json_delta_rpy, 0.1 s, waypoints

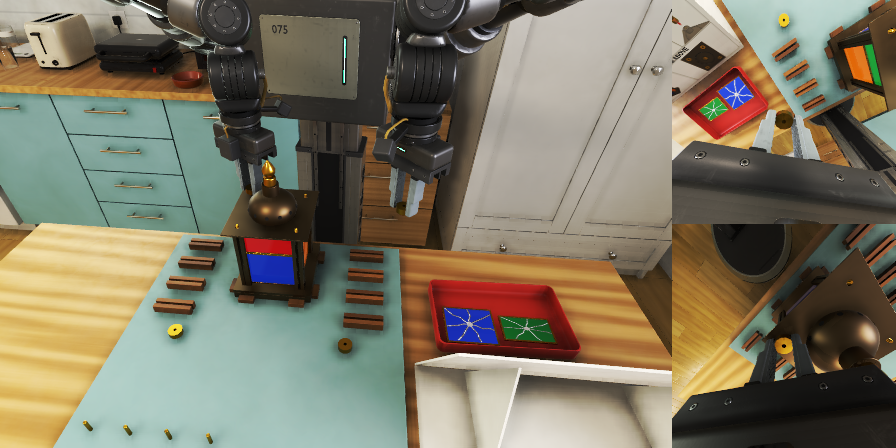R 412 -52 191, 0 0 -100, 45 89 0, 22. L 472 237 233, 0 0 -100, -63 -77 0, 23. Base. Camera 1005 224 610, -77 -14 -63, -19 98 1

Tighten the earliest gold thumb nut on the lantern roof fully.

{"right": {"position": {"x": -0.1, "y": 0.2, "z": 0.6}, "rotation": {"roll": 0.0, "pitch": 0.0, "yaw": -28.0}, "grip": 0.12}, "left": {"position": {"x": -13.1, "y": 1.4, "z": 9.1}, "rotation": {"roll": 0.2, "pitch": 0.2, "yaw": 4.4}, "grip": 0.00}, "base": {"forward": 0.0, "left": 0.0, "turn_left": 0.1}}
